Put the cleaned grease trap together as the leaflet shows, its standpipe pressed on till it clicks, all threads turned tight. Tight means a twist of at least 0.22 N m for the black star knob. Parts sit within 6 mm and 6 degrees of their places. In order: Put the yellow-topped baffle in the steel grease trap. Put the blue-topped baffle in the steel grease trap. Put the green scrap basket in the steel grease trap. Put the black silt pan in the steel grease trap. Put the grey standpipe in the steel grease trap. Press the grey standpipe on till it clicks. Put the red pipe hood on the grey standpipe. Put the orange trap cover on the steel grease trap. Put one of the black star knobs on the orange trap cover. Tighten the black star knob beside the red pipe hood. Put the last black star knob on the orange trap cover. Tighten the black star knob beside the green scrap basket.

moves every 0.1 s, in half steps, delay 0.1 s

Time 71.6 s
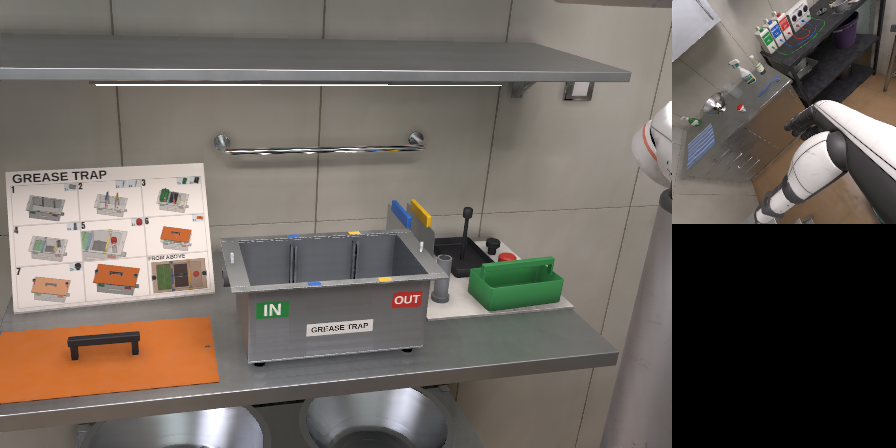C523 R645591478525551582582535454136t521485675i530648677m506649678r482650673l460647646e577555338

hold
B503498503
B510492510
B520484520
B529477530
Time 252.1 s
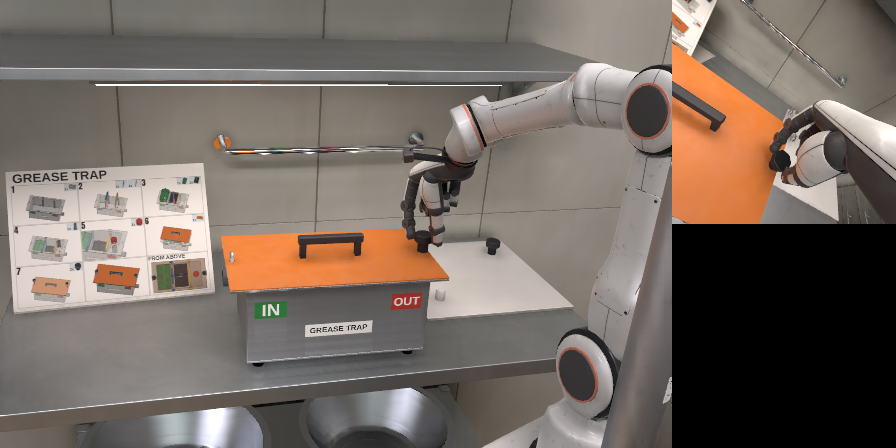C523 R550637567500600500478500598004t499547677i541581677m509564599r486559588l469557579e600542445

Rt512506500i495495498
Rt512506499i493496498
Rt514506498i492496497
Rt515507498i491496497
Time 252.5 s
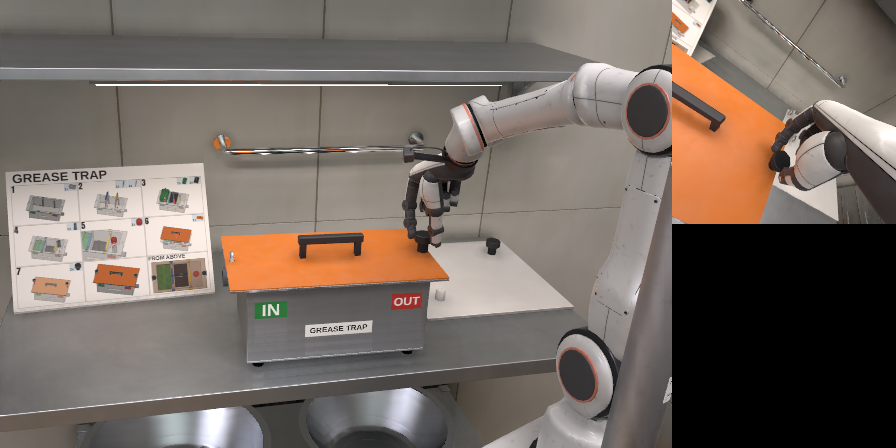C523 R550637568500600500478500598011t505543677i536586678m509564599r486559588l469557579e600542445

Rt516508497i491495497
Rt515510498i491494498
Rt513511497i493492497
Rt507500500i495502500
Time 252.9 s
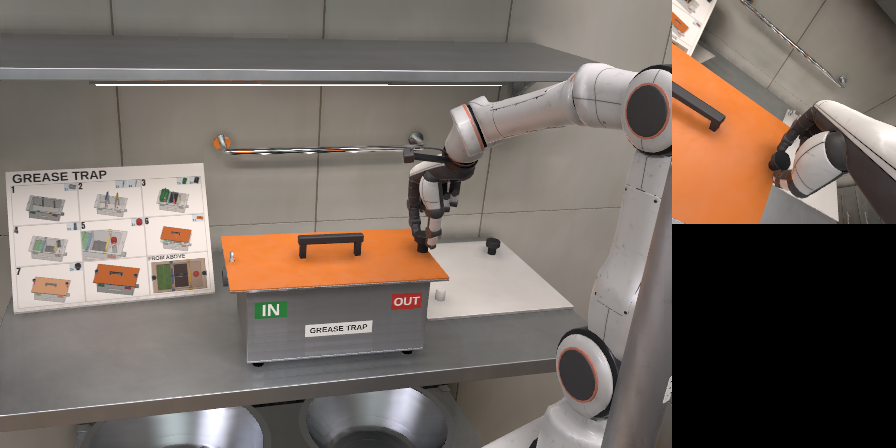C523 R550637568500600500478500598017t516539677i525590678m509564599r486559588l469557579e600542445

Rt504498499i498504500
Rt502496499i499506500
Rt498497500i502504500
Rt490500500i510501500
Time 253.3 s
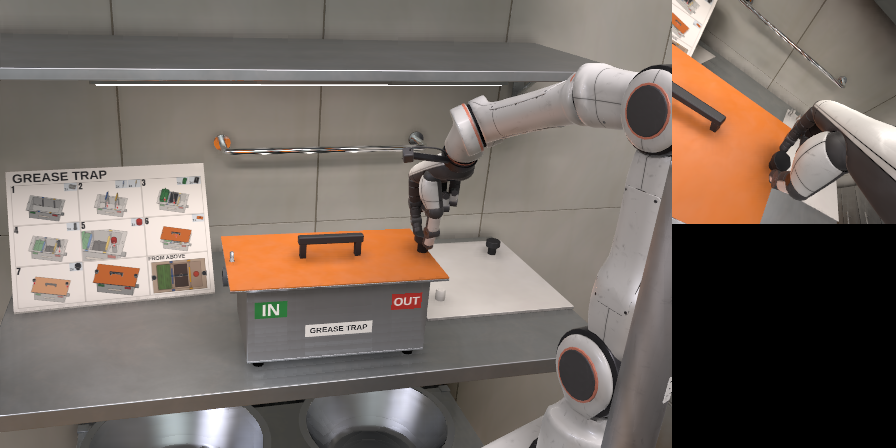C523 R550636568500600500478500598023t520535676i522595678m510564599r486559588l469557579e600542445

Rt482505500i518495500
Rt480510500i519490500
Rt486511500i512490500
Rt497511500i503490499
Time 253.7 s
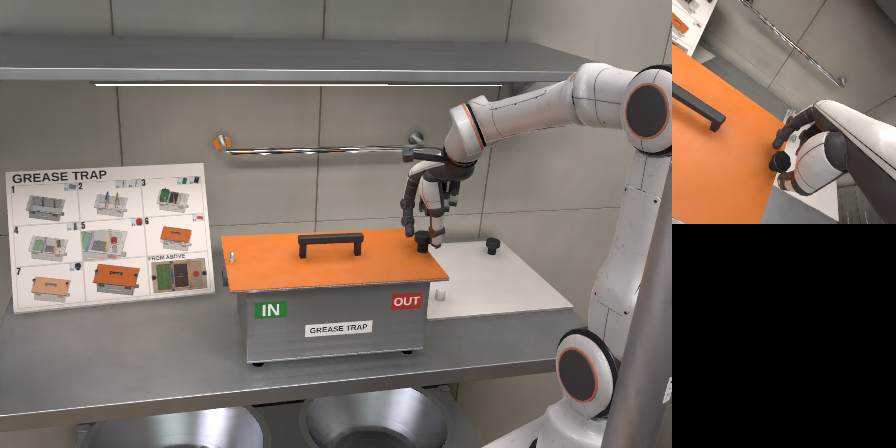C523 R550636568500600500478500598015t500540677i542590678m509564599r486559588l469557579e600542445

Rt506512499i495489498
Rt510512499i493489497
Rt511507500i495494498
Rt511506500i496495498
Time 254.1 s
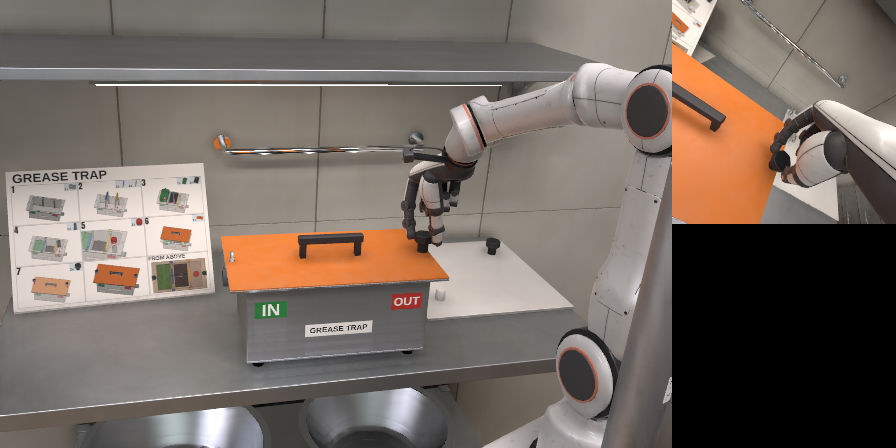C523 R550637568500600500478500598003t500548676i540581677m509564599r486559588l469557579e600542445

Rt512505499i495496498
Rt513505499i493496498
Rt515506498i491496497
Rt515507498i490495497
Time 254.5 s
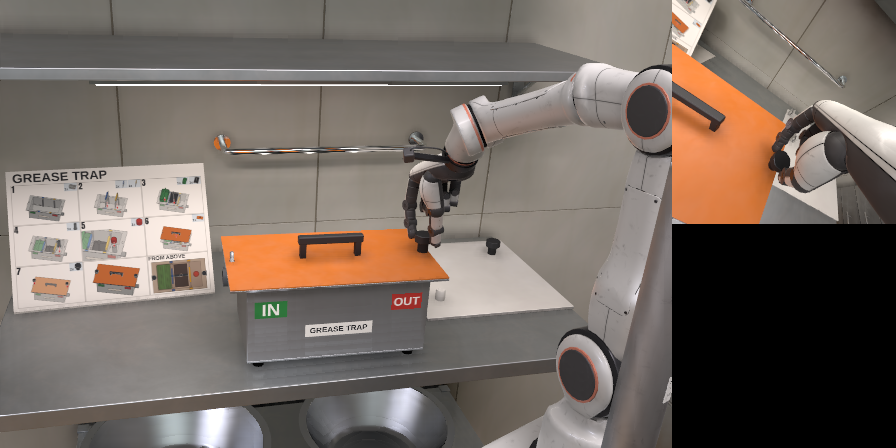C523 R550637568500600500478500598011t505543677i536586678m509564599r486559588l469557579e600542445

Rt515509497i491494497
Rt514510497i492493497
Rt512512497i495491498
Rt506499500i497503501
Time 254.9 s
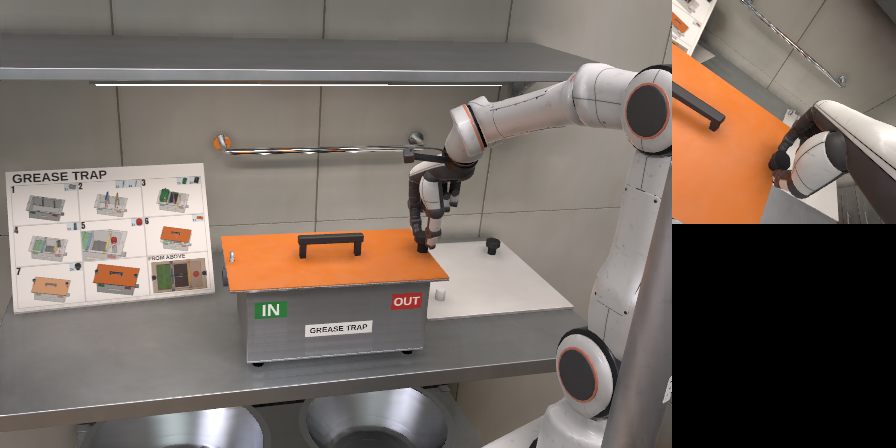C523 R550637568500600500478500598018t517538677i523591677m509564599r486559588l469557579e600542445

Rt503496500i499506501
Rt501496500i501506500
Rt493498500i507503500
Rt484503500i514497500
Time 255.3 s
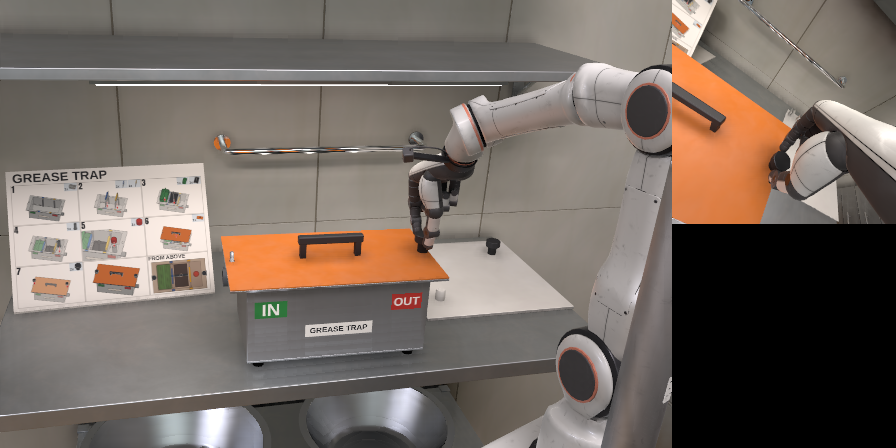C523 R550636568500600500478500598024t521535677i522596678m510564599r486559588l469557579e600542445

R501500498t479509500i519492500
Rt482511500i516490500
Rt493511500i507490499
Rt504512499i498489498
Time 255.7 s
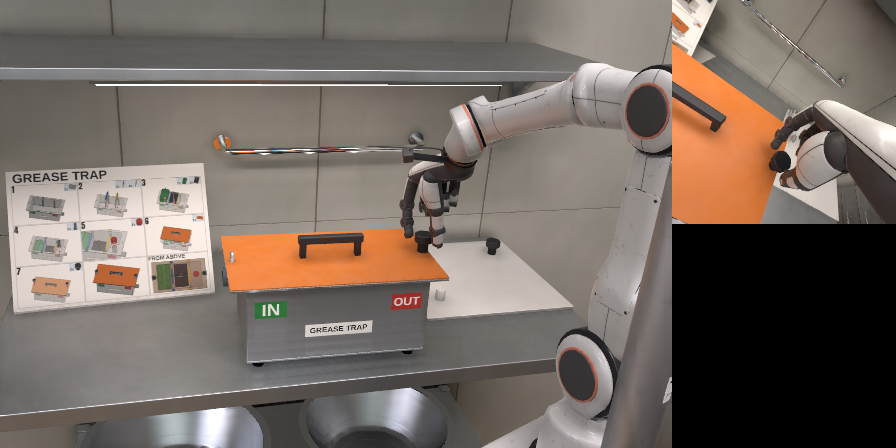C523 R550637568500600500478500598012t497543677i544588679m509564599r486559588l469557579e600542445

Rt510512499i493488497
Rt511508500i494492498
Rt510506500
Rt511505499i495496498
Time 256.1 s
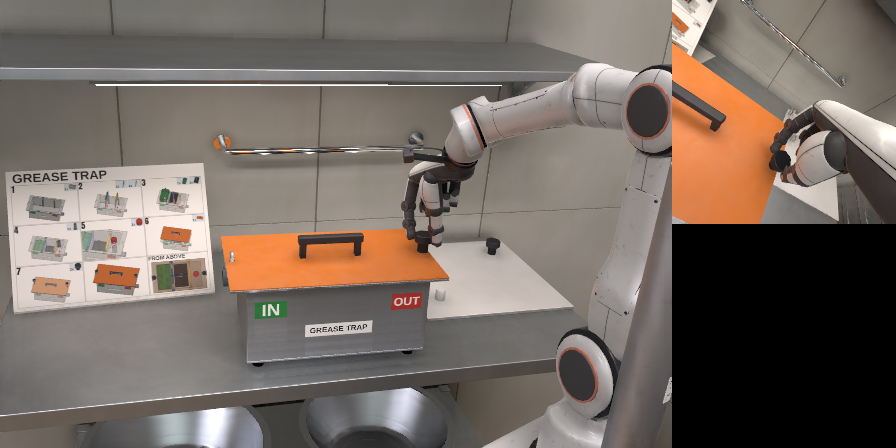C523 R550637567500600500478500598004t500547677i540582678m509564599r486559588l469557579e600542445

Rt512505499i493496498
Rt514506498i492497497
Rt515507498i491496497
Rt515508497i491494497
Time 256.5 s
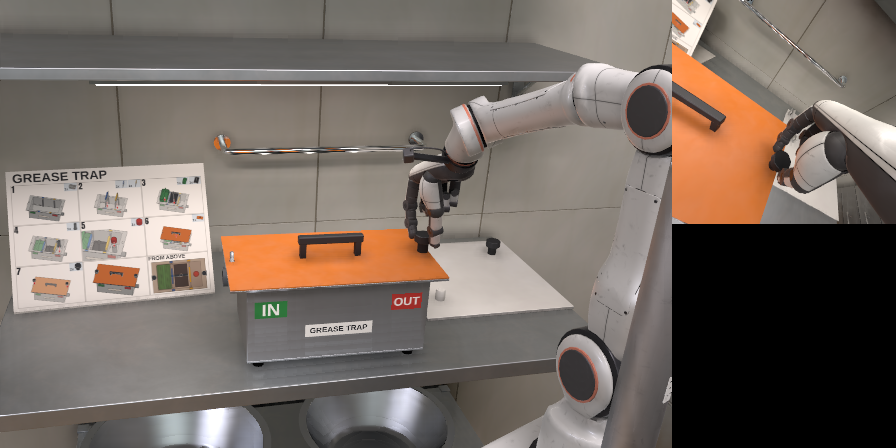C523 R550637568500600500478500598014t508541677i532588678m509564599r486559588l469557579e600542445

Rt515510497i492493497
Rt513511497i494492497
Rt506500500i495502500
Rt504497500i498505501
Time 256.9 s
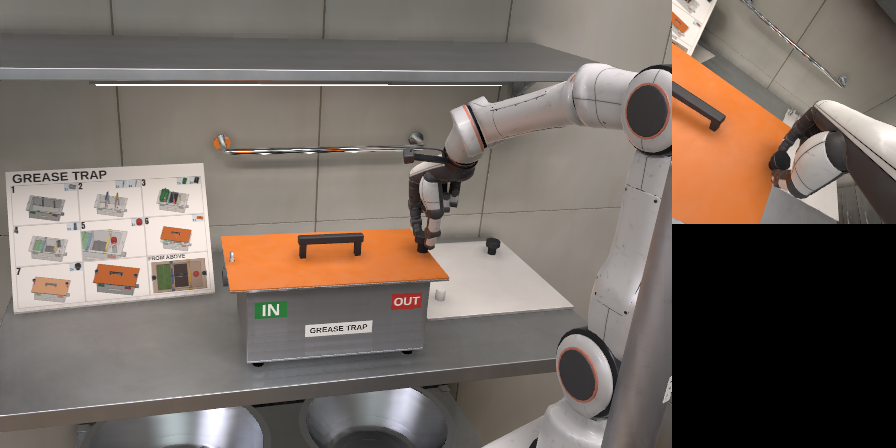C523 R550637568500600500478500598018t518538677i523591677m509564599r486559588l469557579e600542445

Rt502496500i499506501
Rt497497500i504504500
Rt488500500i512500500
Rt480506500i518494500
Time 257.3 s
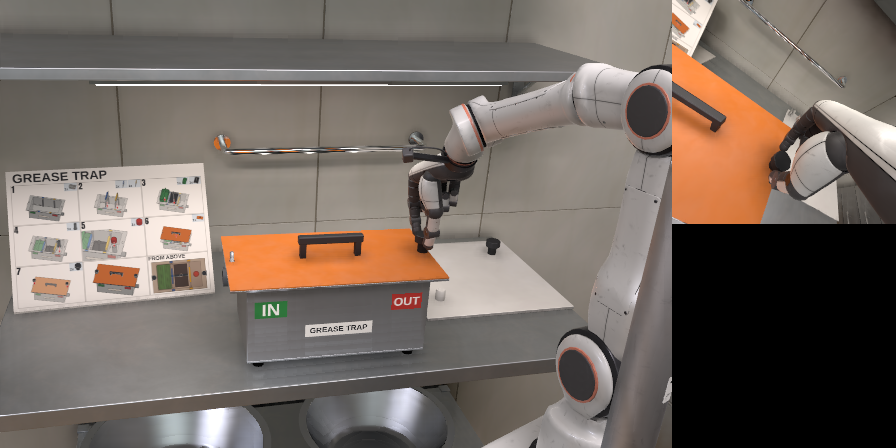C523 R550637568500600500478500598025t516534677i527597678m509564599r486559588l469557579e600542445

Rt480511500i518490500
Rt489511499i511489499
Rt500512499i502489498
Rt508512499i495488498
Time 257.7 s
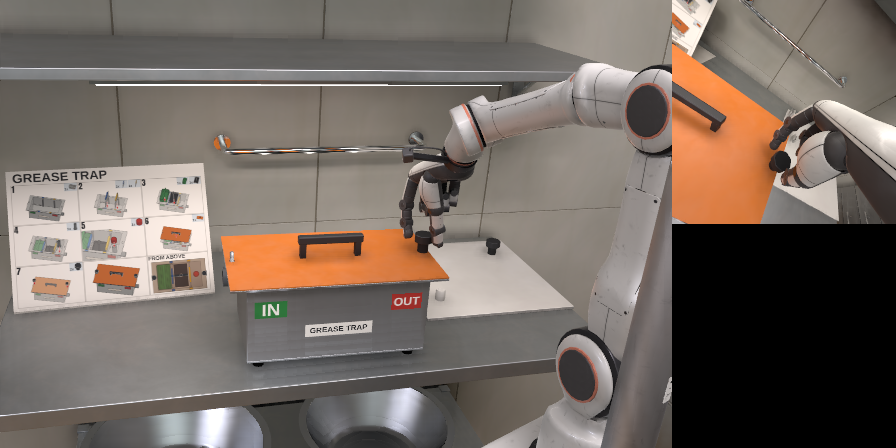C523 R550637568500600500478500598009t497545677i544586678m509564599r486559588l469557579e600542445

Rt510512500i493489498
Rt511507500i495495499
Ri494496498
Rt513506499i494497497
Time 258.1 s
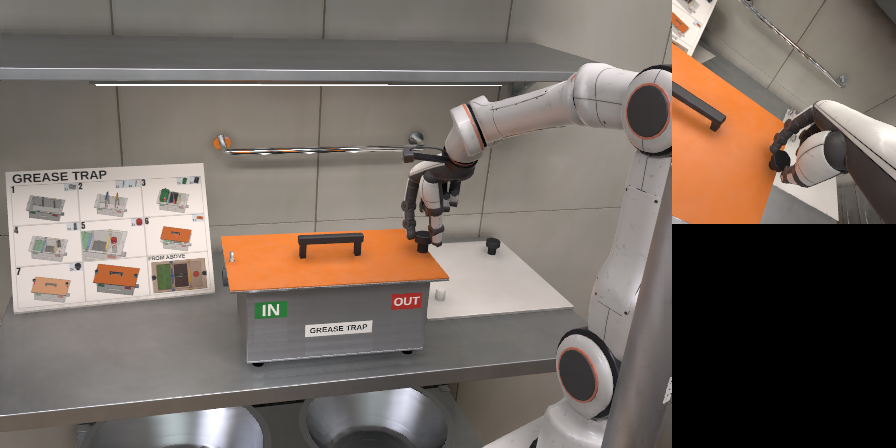C523 R550637567500600500478500598005t500546677i540582678m509564599r486559588l469557579e600542445

Rt513506498i492496497
Rt515507498i491496497
Rt515508498i490495498
Rt515509498i491494498
